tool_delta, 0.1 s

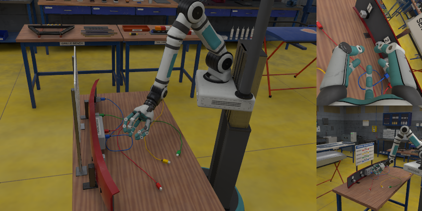R -70 761 1052, -46 56 -69, -70 25 66, 50, tips 0 -33 146, 32 -10 146, 19 27 147, -20 27 146, -32 -10 146. Base. Camera 910, 3 50 87, 100 -7 0

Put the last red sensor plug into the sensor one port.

R494465508522490484500t500499500i499501500m500500500r500499500l501500500 B500500500
